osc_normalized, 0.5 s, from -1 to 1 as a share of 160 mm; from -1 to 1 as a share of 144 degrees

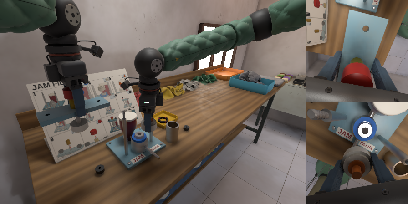R 676 14 150, -1 0 -100, 67 -74 0, 53. L 726 220 262, 0 0 -100, -100 0 0, 58. Base. Camera 330 309 443, 68 -61 -42, -66 -75 2

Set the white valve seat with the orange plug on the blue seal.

[0.272, 0.025, -0.201, 0.000, 0.000, 0.000, 0.22, -0.001, -0.002, 0.001, 0.000, 0.000, 0.000, 0.13, 0.000, 0.000, 0.000]
